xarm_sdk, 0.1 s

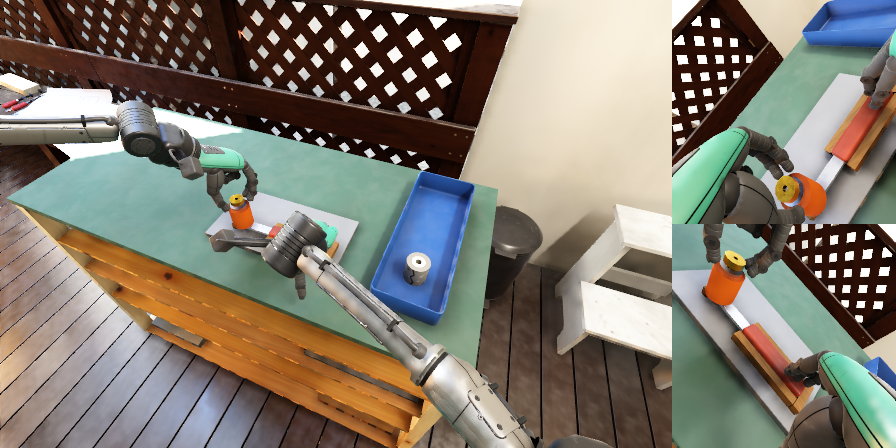R 494 165 47, 1 1 -100, 87 49 2, 96, tips 15 -12 123, 21 106 124, 4 106 125, -13 107 122, -28 104 102. L 517 356 96, -1 1 -100, -98 19 1, 36, tips 15 -21 125, 24 -72 125, 6 -72 125, -10 -40 66, -21 -39 59. Base. Camera 235 -81 541, 56 38 -74, 56 -83 -1
right.set_servo_cartesian([494.4, 165.4, 47.0, 179.0, -0.2, 119.5])
right.set_gripper_position(850)
right.move_thumb(15.0, -12.1, 123.0)
right.move_index(21.1, 105.7, 124.2)
right.move_middle(4.0, 106.4, 125.3)
right.move_ring(-12.5, 106.7, 121.6)
right.move_little(-28.1, 104.4, 102.2)
left.set_servo_cartesian([517.1, 355.7, 95.7, 179.2, 0.1, -101.0])
left.set_gripper_position(316)
left.move_thumb(14.9, -21.1, 124.7)
left.move_index(23.7, -71.7, 125.3)
left.move_middle(6.4, -71.9, 125.2)
left.move_ring(-10.2, -40.1, 65.9)
left.move_little(-21.3, -39.3, 59.5)
base.move(0.0, 0.0, 0.0)

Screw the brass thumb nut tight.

right.set_servo_cartesian([494.1, 164.5, 43.0, 180.0, -0.3, 119.4])
right.move_thumb(14.9, -12.0, 123.1)
right.move_middle(4.9, 104.3, 126.0)
left.set_servo_cartesian([518.9, 356.1, 95.6, 179.6, 0.2, -79.8])
left.set_gripper_position(312)
left.move_thumb(15.2, -21.7, 124.7)
left.move_index(23.7, -71.4, 125.2)
left.move_middle(6.3, -71.7, 125.2)
left.move_ring(-10.3, -40.0, 65.8)
left.move_little(-21.6, -39.3, 58.9)
base.move(0.1, 0.0, 0.0)
